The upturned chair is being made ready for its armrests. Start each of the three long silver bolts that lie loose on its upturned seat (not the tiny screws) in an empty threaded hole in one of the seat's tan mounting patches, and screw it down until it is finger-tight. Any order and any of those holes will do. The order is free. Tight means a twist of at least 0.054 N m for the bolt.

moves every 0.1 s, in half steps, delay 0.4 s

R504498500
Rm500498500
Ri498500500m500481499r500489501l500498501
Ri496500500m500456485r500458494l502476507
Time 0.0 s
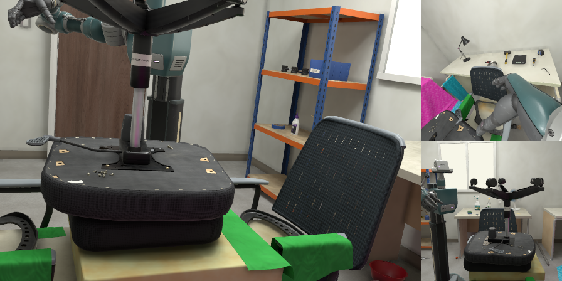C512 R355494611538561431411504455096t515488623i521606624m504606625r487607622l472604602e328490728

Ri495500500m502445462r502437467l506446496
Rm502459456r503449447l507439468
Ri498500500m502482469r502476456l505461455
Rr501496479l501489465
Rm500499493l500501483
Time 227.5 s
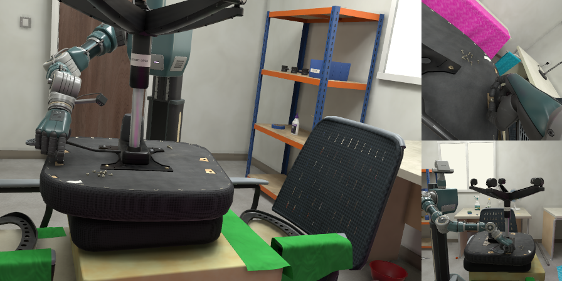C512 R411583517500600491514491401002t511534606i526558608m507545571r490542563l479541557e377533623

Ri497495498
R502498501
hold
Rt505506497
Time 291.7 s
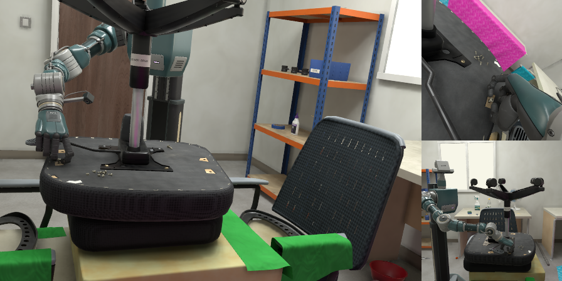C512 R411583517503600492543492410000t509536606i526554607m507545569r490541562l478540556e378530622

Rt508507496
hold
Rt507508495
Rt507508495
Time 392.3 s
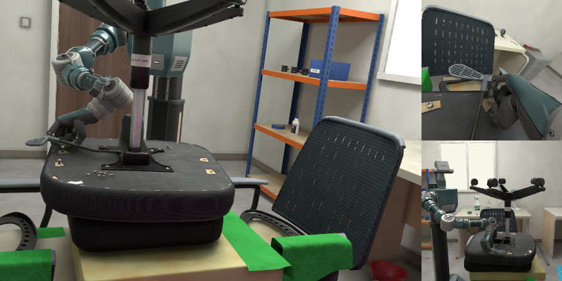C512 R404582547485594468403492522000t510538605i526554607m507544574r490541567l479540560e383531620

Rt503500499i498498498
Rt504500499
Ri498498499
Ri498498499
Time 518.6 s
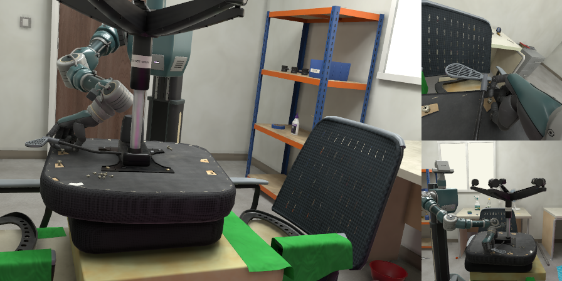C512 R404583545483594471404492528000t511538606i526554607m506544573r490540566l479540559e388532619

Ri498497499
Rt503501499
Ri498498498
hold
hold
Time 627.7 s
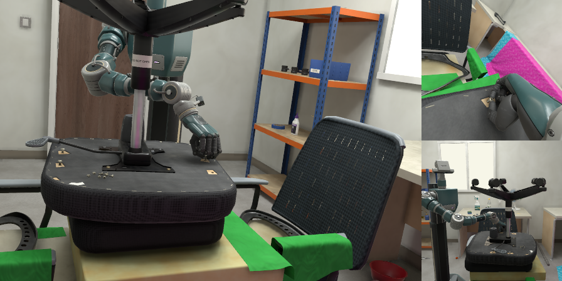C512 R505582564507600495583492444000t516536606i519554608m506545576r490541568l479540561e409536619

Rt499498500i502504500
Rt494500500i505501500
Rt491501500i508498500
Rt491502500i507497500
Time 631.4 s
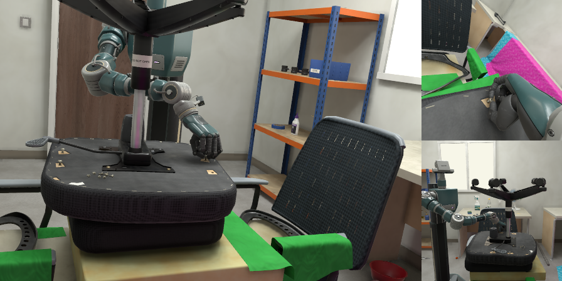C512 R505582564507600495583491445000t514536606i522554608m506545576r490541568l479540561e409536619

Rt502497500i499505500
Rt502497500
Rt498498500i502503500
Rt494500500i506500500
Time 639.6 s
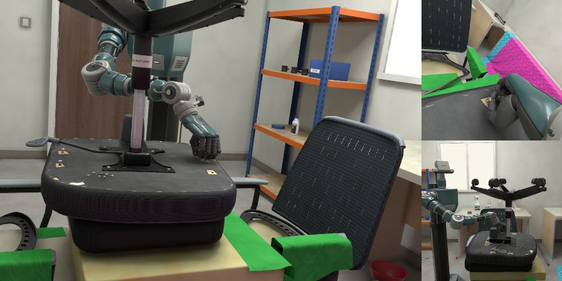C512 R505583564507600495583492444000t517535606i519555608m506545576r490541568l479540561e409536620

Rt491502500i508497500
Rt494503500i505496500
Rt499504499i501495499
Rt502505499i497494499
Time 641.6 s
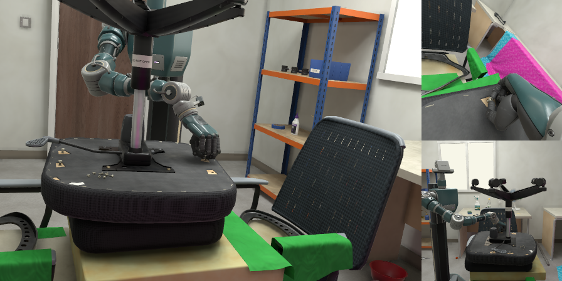C512 R505583564507600495583491445001t517534606i519555608m506545576r490541568l479540561e409536620

Rt492502500i507497500
R499498502t496503500i502496500
Rt501505499i498494499
Rt504506499i496493498
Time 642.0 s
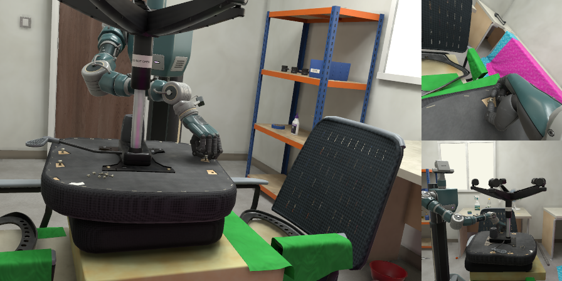C512 R505583564507600495583491445004t513532606i524558608m506545576r490541568l479540561e409536620

Rt505505499
Ri497497499
Rt503502499
Rt504502499i497497498
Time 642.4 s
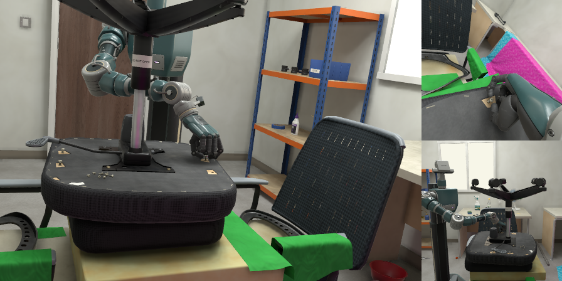C512 R505583564507600495583491445000t510536606i526553608m506545576r490541568l479540561e409536620

Rt505501499i497497498
Rt505502499i497497498
Rt505502499i497497498
Rt505503498
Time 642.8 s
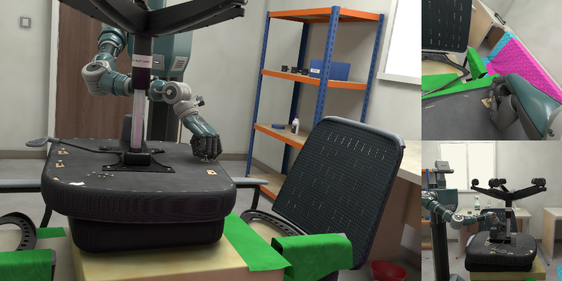C512 R505583564507600495583491445000t512537606i524553609m506545576r490541568l479540561e409536620

Rt505503498i499497498
Rt503499500i499501500
Rt502498500i499504500
Rt502497500i499505500
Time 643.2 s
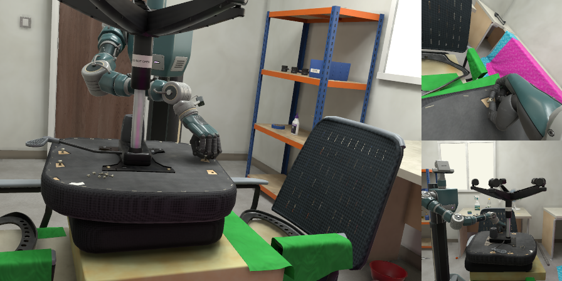C512 R505583564507600495583491445000t515536606i520554609m506545576r490541568l479540561e409536620

Rt500498499i501504499
Rt496499500i505502500
Rt492501500i508499500
Rt491502500i508497500
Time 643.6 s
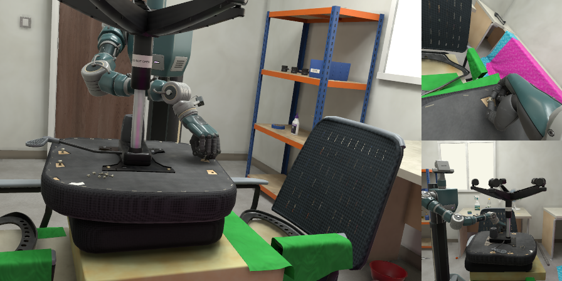C512 R505583564507600495583491445002t518534606i518556609m506545576r490541568l479540561e409536620

Rt494503500i504496500
Rt499504499i500495499
Rt503506499i496494498
Rt504506499i496494498
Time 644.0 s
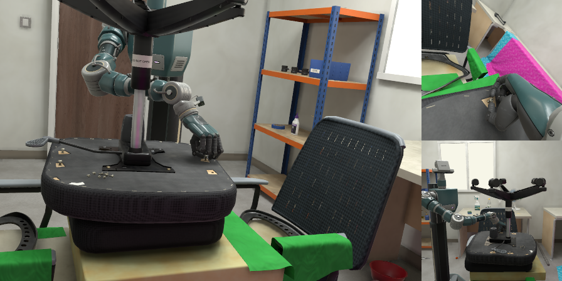C512 R505583564507600495583491445003t511533606i526558608m506545576r490541568l479540561e409536620

Rt504503500i497496499
hold
Rt504501499i497497498
Rt505501499
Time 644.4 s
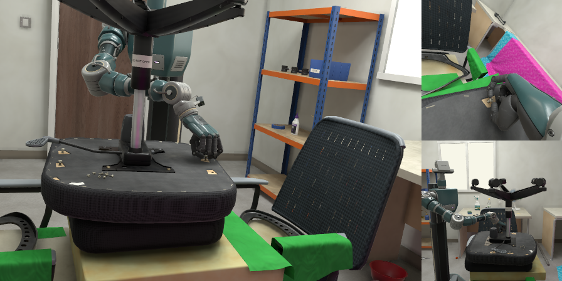C512 R505583564507600495583491445000t510538605i525553607m506545576r490541568l479540561e409536620

Ri497497498
Rt505502498i497497498
Rt505502498
Rt505503498i498497498
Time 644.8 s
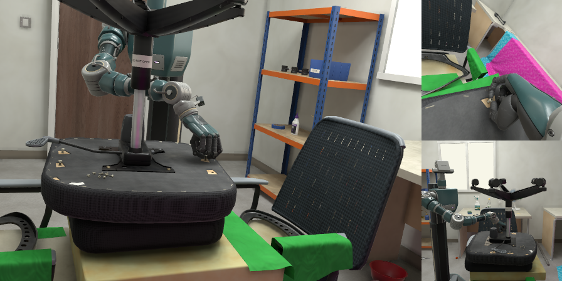C512 R505583564507600495583491445000t512537606i523553608m506545576r490541568l479540561e409536620

hold
Rt502498500i499503500
Rt502497500i499506500
Rt501497500i500505500
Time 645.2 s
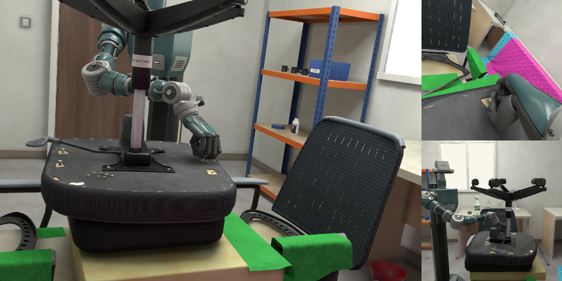C512 R505583564507600495583492444000t516536606i520554608m506545576r490541568l479540561e409536620

R501500503t498498500i503503500
Rt493500500i507500500
Rt491502500i509497500
Rt493503500i506496500
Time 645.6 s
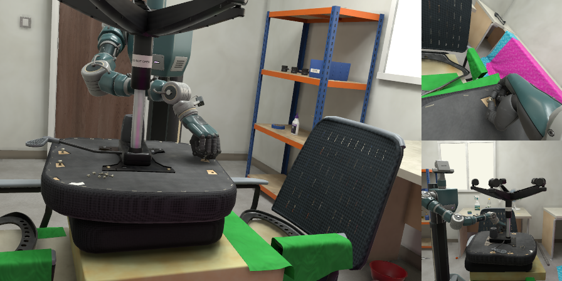C512 R505583564507600495583491445003t518533606i518558608m506545576r490541568l479540561e409536620

R499498502t497503500i501495500
Rt502505499i497494499
Rt504506499i496494498
Rt505504499
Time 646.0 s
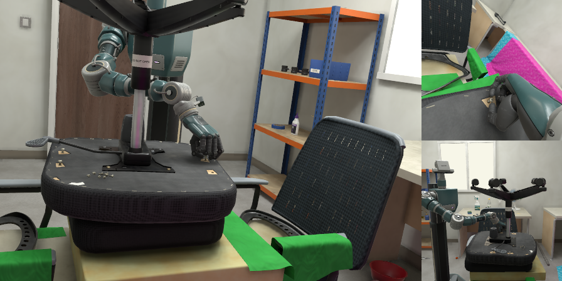C512 R505583564507600495583491445003t510533606i527557608m506545576r490541568l479540561e409536620

hold
Ri497497498
Rt504502499
Rt505501499i497497498
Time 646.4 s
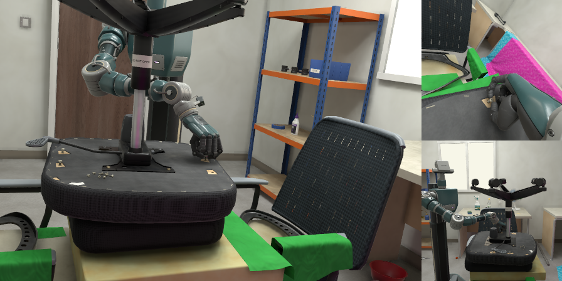C512 R505583564507600495583491445000t511538606i525552608m506545576r490541568l479540561e409536620

Ri497497498
Rt505502498i496497498
Rt505503498
Ri499497498
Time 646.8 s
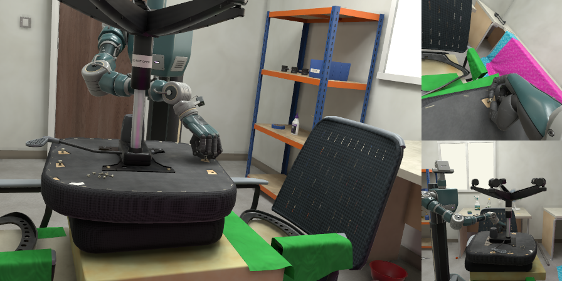C512 R505583564507600495583491445000t512537606i523553608m506545576r490541568l479540561e409536620

Rt503499500i500502500
Rt502497500i499505500
Rt502497500i499505500
Rt499498500i502504500
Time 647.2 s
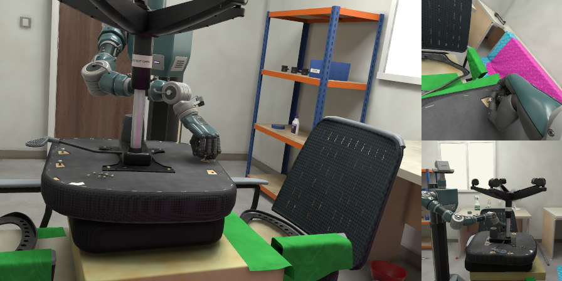C512 R505583564507600495583492444000t516535606i519554608m506545576r490541568l479540561e409536620

Rt494500500i505501500
Rt491501500i508498500
Rt491502500i507497500
Rt495502500i503496500
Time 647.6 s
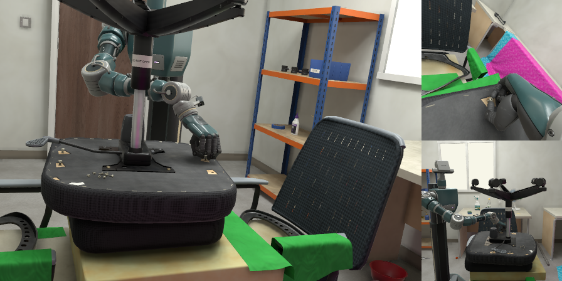C512 R505583564507600495583491445004t518532606i518558608m506545576r490541568l479540561e409536620

Rt500504500i499494499
Rt504506499i496493498
Rt505505499
R499500502t504503499
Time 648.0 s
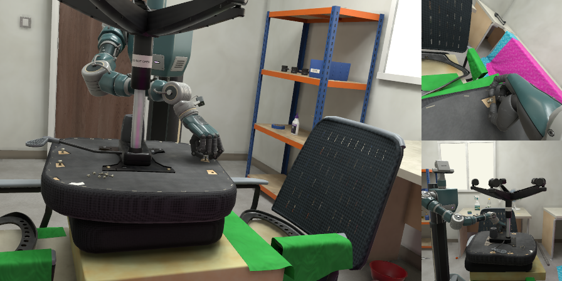C512 R505583564507600495583491445002t508534606i527556608m506545576r490541568l479540561e409536620

Rt504502499
Ri497497498
Rt505501499
Ri497498498
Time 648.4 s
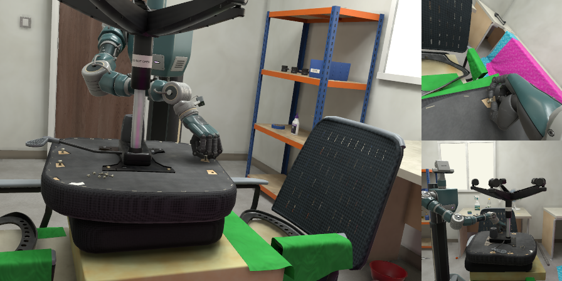C512 R505583564507600495583491445000t511538606i525552608m506545576r490541568l479540561e409536620

Rt505502498i497498498
Rt505502498
Rt505503499
Rt503498500i499501500
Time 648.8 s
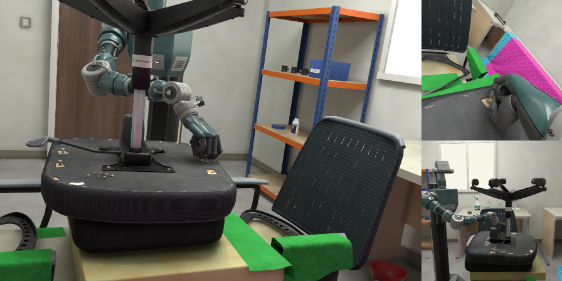C512 R505583564507600495583491445000t513536606i522553608m506545576r490541568l479540561e409536620

Ri499503500
Rt502497500i499505500
Rt500498500i500504500
Rt497499500i504502500
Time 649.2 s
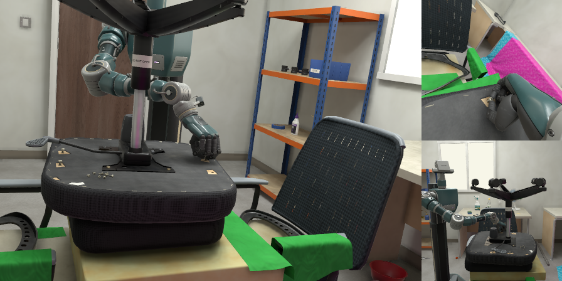C512 R505583564507600495583491444000t517535606i519554608m506545576r490541568l479540561e409536620

Rt492501500i507499500
Rt490502500i508497500
Rt494502500i505496500
Rt499503500i501495500
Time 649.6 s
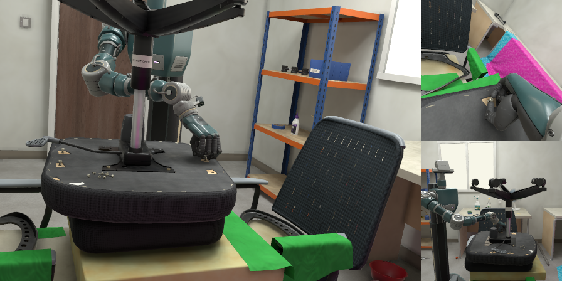C512 R505583564507600495583491445005t518532606i519559608m506545576r490541568l479540561e409536620

Rt503505499i497494499
Rt504506499i496494498
Rt504504499
hold
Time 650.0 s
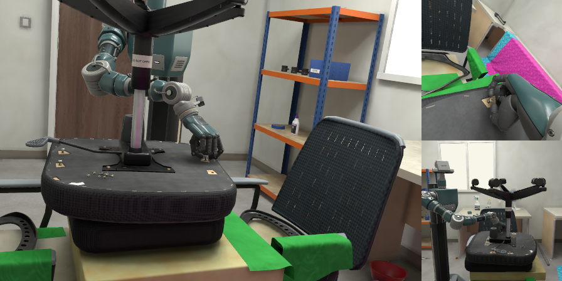C512 R505583564507600495583491445001t508534606i527556608m506545576r490541568l479540561e409536620

Rt504502499i497497498
Ri497498498
Rt505501499i496498498
Rt505502498
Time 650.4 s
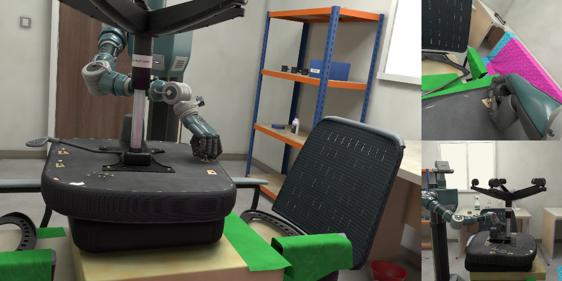C512 R505583564507600495583491445000t511538606i525552608m506545576r490541568l479540561e409536620

Rt505502498i497497498
Rt505503499
hold
Rt503498500i500502500
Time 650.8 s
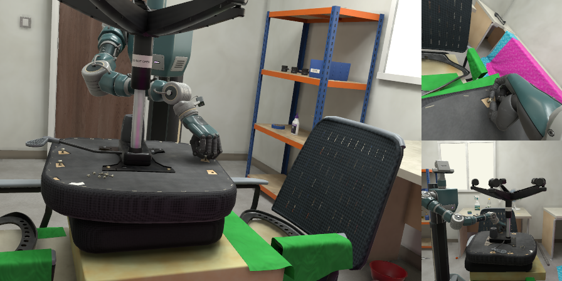C512 R505583564507600495583491445000t514536606i521554608m506545576r490541568l479540561e409536620

Rt502497499i499505500
Ri499505500
Rt498498500i502504500
Rt494500500i506501500
